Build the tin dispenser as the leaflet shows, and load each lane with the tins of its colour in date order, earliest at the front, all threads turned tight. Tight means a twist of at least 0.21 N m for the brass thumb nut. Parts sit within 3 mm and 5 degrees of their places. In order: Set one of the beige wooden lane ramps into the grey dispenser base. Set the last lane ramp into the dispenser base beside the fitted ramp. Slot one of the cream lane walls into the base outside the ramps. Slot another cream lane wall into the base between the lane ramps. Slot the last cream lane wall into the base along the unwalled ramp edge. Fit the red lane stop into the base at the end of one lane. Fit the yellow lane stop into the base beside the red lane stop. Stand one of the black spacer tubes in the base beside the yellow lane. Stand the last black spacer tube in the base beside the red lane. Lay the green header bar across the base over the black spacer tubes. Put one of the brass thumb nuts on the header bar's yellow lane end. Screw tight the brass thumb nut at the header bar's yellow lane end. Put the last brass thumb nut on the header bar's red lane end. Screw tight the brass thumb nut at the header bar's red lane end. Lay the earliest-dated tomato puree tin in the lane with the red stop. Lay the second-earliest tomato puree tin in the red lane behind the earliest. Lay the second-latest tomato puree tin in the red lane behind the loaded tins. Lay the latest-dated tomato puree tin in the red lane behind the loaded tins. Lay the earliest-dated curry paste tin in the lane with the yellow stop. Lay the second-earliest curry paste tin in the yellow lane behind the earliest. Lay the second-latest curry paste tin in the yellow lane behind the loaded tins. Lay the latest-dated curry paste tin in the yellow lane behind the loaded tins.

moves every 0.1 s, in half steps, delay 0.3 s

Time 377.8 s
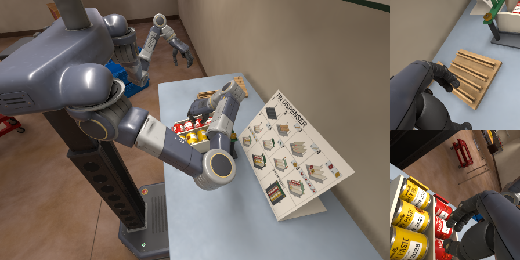C544 R492642410495595532402489517016t515531625i524561626m506562625r490540566l479539559e506607319 L474620508499600500406499533059t515490625i524417626m506416626r490459566l479461559e412626489

R437520514485532504500m500500501
R435520513485532504500
R437520514486530502500e492516511
R437522514486530502500r501500500
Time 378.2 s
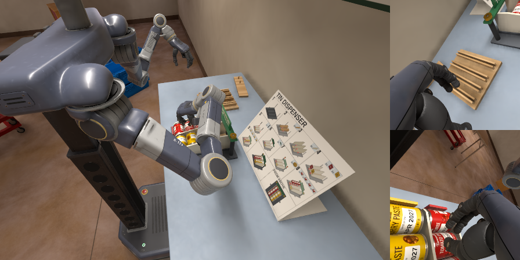C544 R478647413499598521409490541012t515533625i524560626m506560625r490540566l478539559e504609319 L474620508499600500406499533059t515490625i524417626m506416626r490459566l479461559e412626489

R435522513485530504500
R437522514485530504500
R441522514487530504500
R450522510489524502500
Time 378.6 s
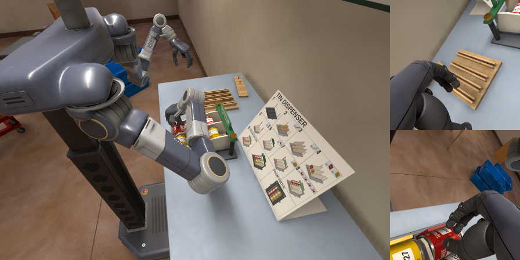C544 R464652416501600509422495562012t515533625i524560626m506560626r490540566l478539559e503612323 L474620508499600500406499533059t515490625i524417626m506416626r490459566l479461559e412626489

R467524504494514501500
R484518501498508502500
R494508499
hold
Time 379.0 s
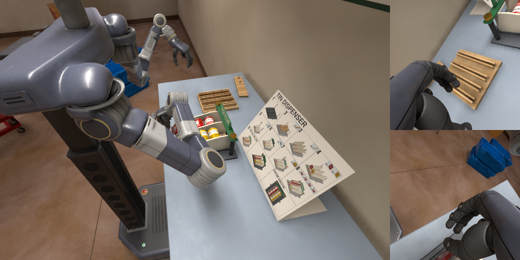C544 R454658419500600501434499575012t515533625i524560626m506560626r491540566l478539559e501616329 L474620508499600500406499533059t515490625i524417626m506416626r490459566l479461559e412626489

hold
hold
R509508497498498500500
R516516499
R516516499
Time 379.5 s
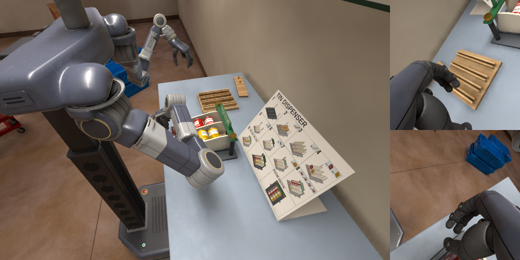C544 R453659419500600501435499576012t515533625i524560626m506560626r491540566l478539559e500617329 L474620508499600500406499533059t515490625i524417626m506416626r490459566l479461559e412626489

R513512498500500498500
R508506499
R506502499
R506502501
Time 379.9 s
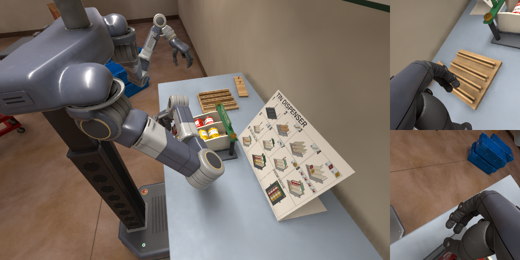C544 R456662419500600500434500575012t515533625i524560626m506560626r491540566l478539559e500617328 L474620508499600500406499533059t515490625i524417626m506416626r490459566l479461559e412626489

R506502501
R504502499
R500504498
Rt498499500
